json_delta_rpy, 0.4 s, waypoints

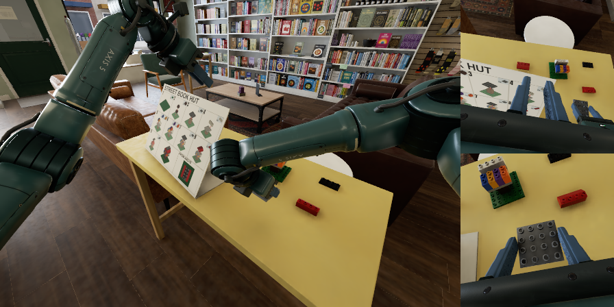R 497 -81 99, 47 -46 -75, -70 -72 1, 63. L 640 84 341, 50 -50 -71, -72 -70 -1, 22. Base. Camera 118 2 453, 84 2 -55, 3 -100 0

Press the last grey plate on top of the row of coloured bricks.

{"right": {"position": {"x": 122.3, "y": -38.4, "z": 14.1}, "rotation": {"roll": -2.6, "pitch": -2.8, "yaw": 8.7}, "grip": 0.48}, "left": {"position": {"x": 0.1, "y": 0.2, "z": -0.1}}}
